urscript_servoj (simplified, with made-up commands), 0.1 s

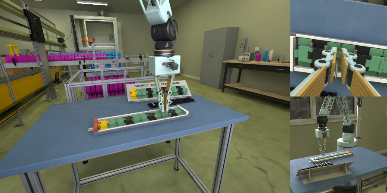R joints 57 29 113 0 36 -57, 412 -577 68, 2 -2 -100, 0 100 -2, 9. Torso joints 27. Camera -152 -304 324, 91 -29 -31, -31 -95 -3
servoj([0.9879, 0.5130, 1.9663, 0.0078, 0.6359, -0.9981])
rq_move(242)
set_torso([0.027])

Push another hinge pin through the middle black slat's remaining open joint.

servoj([1.0011, 0.4659, 2.0890, 0.0025, 0.5884, -1.0078])
rq_move(254)
